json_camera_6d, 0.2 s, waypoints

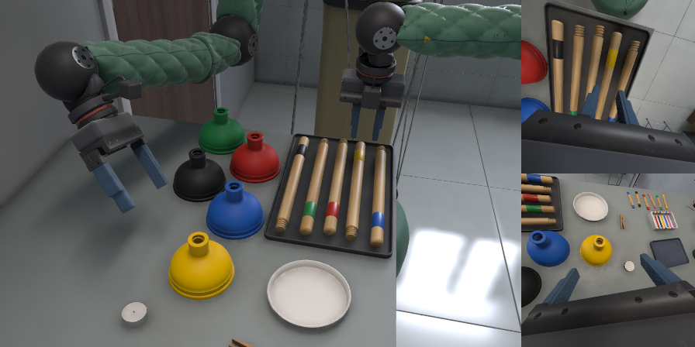R -179 26 743, 51 85 12, -20 26 -94, 110. L 205 -81 953, 0 79 62, 97 14 -17, 30. Camera 632, 0 -79 -61
{"right": {"position": [-0.179, 0.026, 0.743], "rotation": [0.834, -0.459, -0.306, -0.204, 0.258, -0.944], "gripper": 0.110}, "left": {"position": [0.205, -0.081, 0.953], "rotation": [0.223, -0.600, 0.769, 0.975, 0.138, -0.175], "gripper": 0.030}}

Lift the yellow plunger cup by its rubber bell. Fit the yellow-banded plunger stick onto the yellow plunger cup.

{"right": {"position": [-0.166, 0.050, 0.760], "rotation": [0.706, -0.497, -0.504, -0.336, 0.391, -0.857], "gripper": 0.110}, "left": {"position": [0.205, -0.079, 0.957], "rotation": [0.222, -0.599, 0.769, 0.975, 0.139, -0.173], "gripper": 0.030}}
